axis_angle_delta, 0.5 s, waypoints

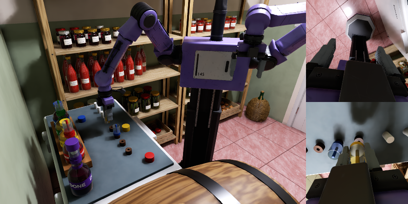R 317 -517 962, 0 0 -100, -75 -67 0, 35. L 320 103 1239, 0 0 -100, 0 -100 0, 94. Base. Camera 1154 -123 1522, -87 -16 -47, -18 98 0

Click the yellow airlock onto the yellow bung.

right position: 13.8 -9.7 12.1; rotation: 0.33 0.94 0.03 0.2; gripper: 2.0
left position: 0.1 0.0 0.0
base: 0.0 0.0 0.0
